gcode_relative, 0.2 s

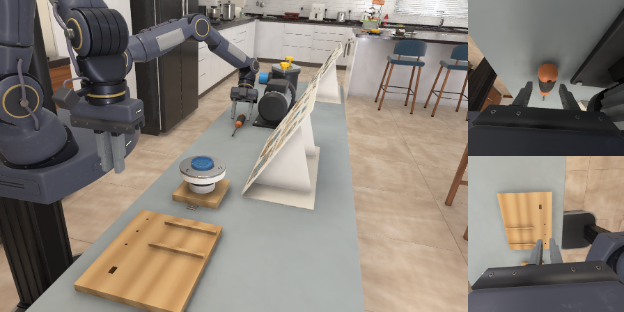R 340 -284 202, -1 0 -100, -100 0 1, 13. L 426 542 31, -1 -58 -82, 100 -1 0, 55. Base. Camera 649 -769 486, -16 89 -43, 98 20 5

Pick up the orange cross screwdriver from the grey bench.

T2 G91 G1 X-0.1 Y-0.1 Z-9.5
